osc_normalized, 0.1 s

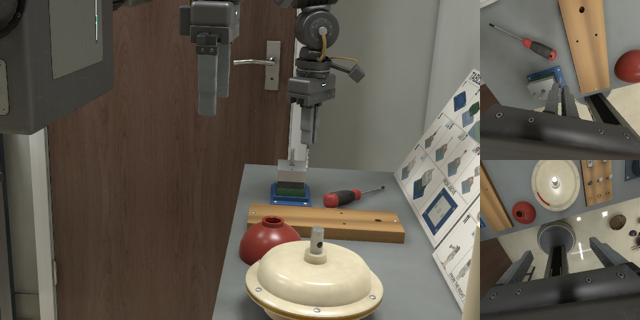R 363 -135 294, 0 0 -100, 0 -100 0, 110. L 494 255 148, 1 1 -100, -48 -88 -1, 8. Base. Camera 475 -918 444, -9 95 -29, 99 11 4

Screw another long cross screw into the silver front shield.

[0.000, 0.000, 0.000, 0.000, 0.000, 0.000, -1.00, -0.048, 0.049, -0.002, 0.000, 0.002, 0.240, 0.99, 0.000, 0.000, 0.000]
